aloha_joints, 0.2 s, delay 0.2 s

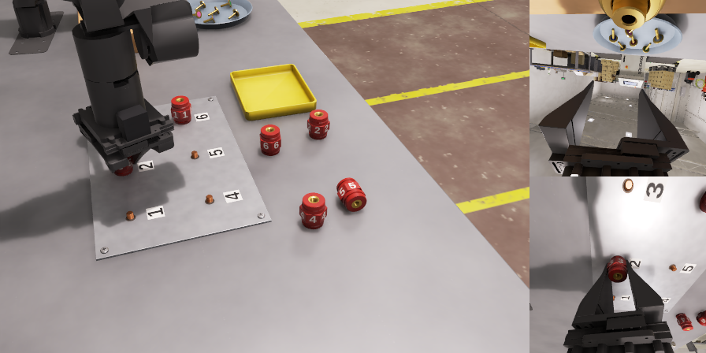R joints 19 -2 130 52 90 81, 268 -185 21, 1 0 -100, 88 47 1, 27. L joints -1 -39 155 1 86 -6, 358 296 106, 89 -6 -46, 10 99 7, 75. Camera 395 -759 435, 8 78 -63, 99 -12 -2
[-0.011, -0.674, 2.699, 0.024, 1.499, -0.112, 1.00, 0.327, -0.042, 2.274, 0.902, 1.578, 1.407, 0.36]

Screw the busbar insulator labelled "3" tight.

[-0.011, -0.674, 2.699, 0.024, 1.499, -0.112, 1.00, 0.327, -0.044, 2.277, 0.903, 1.578, 1.433, 0.67]
